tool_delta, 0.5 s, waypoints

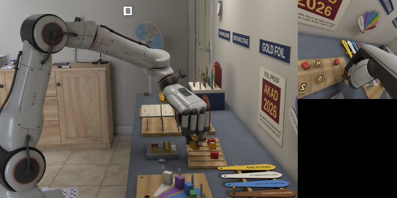R 137 425 1159, 4 100 -3, 69 -5 -72, 6, tips 21 47 176, 22 86 177, 9 63 93, -14 60 82, -31 58 75. Base. Camera 1298, -1 23 97, 100 3 0

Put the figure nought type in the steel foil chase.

R467410475489508434494t503525492i504475491m500501497r500501499l501501498
